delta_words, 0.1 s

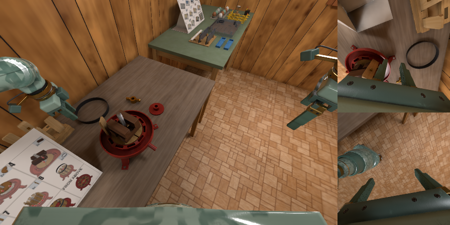R 376 307 234, -1 100 1, 72 0 69, 110. L -382 431 323, 12 99 8, -53 -1 85, 34. Base. Camera 630, 0 80 61, 100 0 0

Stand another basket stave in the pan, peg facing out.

R right 0 L left 54 down 6 away 8 tipnear 2 ccw 12 tipleft 3 B500500500
